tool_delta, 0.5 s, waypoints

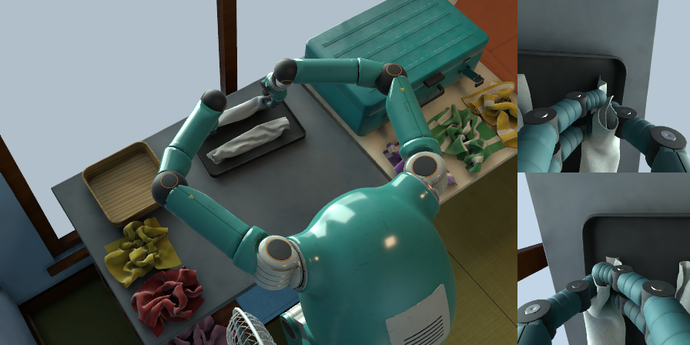R 65 1628 1279, -19 93 31, 48 37 -80, 0, tips 0 -9 146, 12 -2 146, -12 4 147. L -140 1625 1164, -20 93 31, -48 -37 79, 0, tips 0 6 147, 12 -6 148, -12 -5 148. Base. Camera 2466, 2 85 52, 100 -2 0

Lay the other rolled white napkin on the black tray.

R500515509476500500500t500522488i500486492m500483491 L500484510524500500500t500475486i500518491m500519491 B500500500
